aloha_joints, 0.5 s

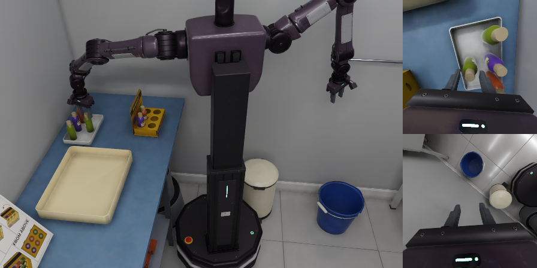R joints -2 129 -85 119 6 -3 66, 135 -598 1043, 14 -21 -97, -45 86 -26, 44. L joints 62 74 -109 51 -47 21 46, 331 670 915, 0 0 -100, 50 87 0, 44. Torso joints 920. Base. Camera -1246 249 2109, 74 -9 -66, -13 -99 -1
[1.082, 1.297, -1.902, 0.887, -0.828, 0.360, 0.804, 0.40, -0.038, 2.252, -1.476, 2.071, 0.098, -0.044, 1.145, 0.40, 0.920, 0.000, 0.000, 0.000]

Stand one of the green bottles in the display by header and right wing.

[1.084, 1.297, -1.903, 0.888, -0.832, 0.358, 0.803, 0.09, -0.038, 2.252, -1.476, 2.071, 0.098, -0.044, 1.145, 0.40, 0.920, 0.000, 0.000, 0.000]
